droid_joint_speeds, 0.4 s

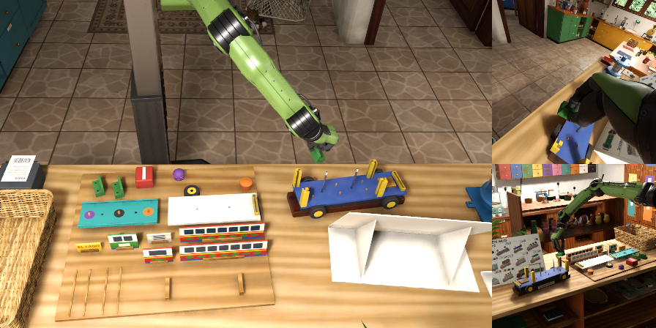R joints -51 100 66 44 100, 403 -555 222, -7 27 -96, 98 22 -1, 3, tips 14 37 124, 24 54 125, 6 55 125, -10 43 55. Torso joints 879. Base. Camera 17 -1518 1172, 13 69 -72, 99 -14 4

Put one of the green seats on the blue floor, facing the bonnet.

[0.00, -0.01, -0.01, 0.01, -0.01, 1.00, 0.000, 0.000, 0.000, 0.000, 0.000, 0.000, 0.000, 0.000, 0.000, 0.000, 0.000, 0.000, 0.000, -0.001, 0.000, -0.012]
